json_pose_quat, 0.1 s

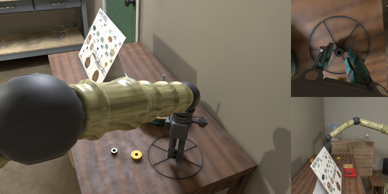R 871 -510 37, 0 0 -100, -86 -50 0, 45. Camera 360 -819 697, 59 54 -60, 70 -72 4
{"arm": {"position": [0.871, -0.510, 0.037], "rotation": [0.000, 0.867, -0.499, 0.001], "gripper": 0.045}}

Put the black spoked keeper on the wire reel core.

{"arm": {"position": [0.871, -0.511, 0.026], "rotation": [0.000, 0.867, -0.499, 0.002]}}
